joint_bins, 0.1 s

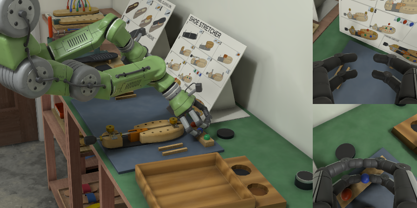R joints -23 11 44 30 114 81 -40, 671 -117 42, 54 -46 -71, -64 -77 0, 0, tips 19 -9 126, 18 3 125, -18 15 129, -18 -15 129. L joints -9 -20 61 71 132 90 -86, 609 208 138, 61 26 -74, 40 -92 0, 28, tips 18 22 130, 18 -21 130, -18 -22 131, -18 22 131. Torso joints 743. Base. Camera -99 -1367 816, 39 82 -43, 91 -42 2

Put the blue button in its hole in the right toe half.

128 128 128 128 128 128 128 20 128 126 130 128 133 130 128 132 131 128 124 131 128 128 128 128 128 128 128 56 128 128 128 128 128 128 128 128 128 128 128 128 128 128 128 128
